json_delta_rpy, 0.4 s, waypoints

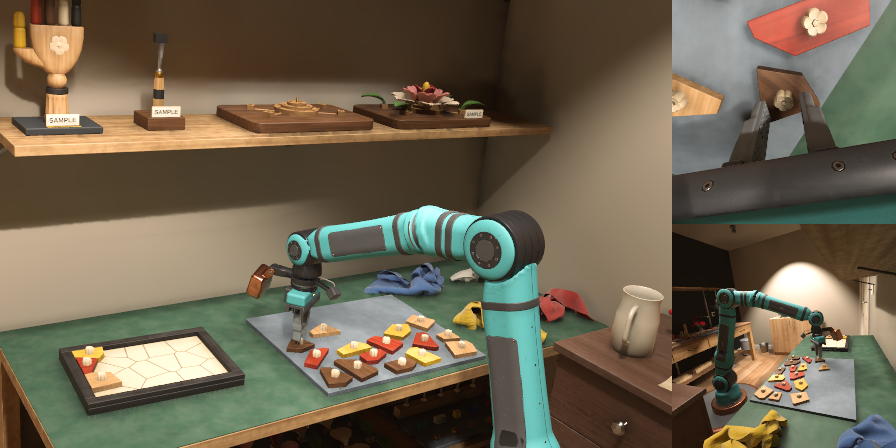R 741 99 53, 0 0 -100, -57 82 0, 30. Camera -676 1107 896, 76 -58 -30, -58 -81 10

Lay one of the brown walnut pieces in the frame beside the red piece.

{"arm": {"position": {"x": -0.3, "y": -0.4, "z": -14.9}}}
